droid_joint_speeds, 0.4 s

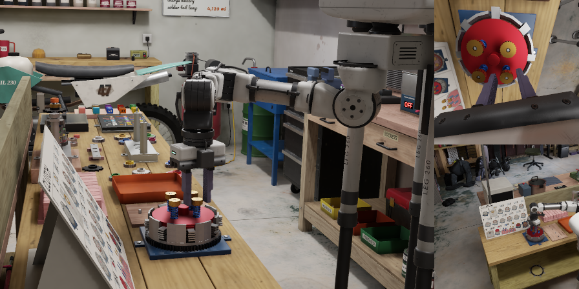R joints 49 94 -86 111 96 -92 -32, 699 57 110, 0 0 -100, -100 -7 0, 37. Torso joints 665. Base. Camera 1221 1221 511, -43 -88 -22, -90 43 2

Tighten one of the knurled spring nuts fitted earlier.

[0.02, 0.06, 0.10, -0.06, 0.08, -0.08, -0.57, 0.67, 0.007, 0.000, 0.000, 0.000]
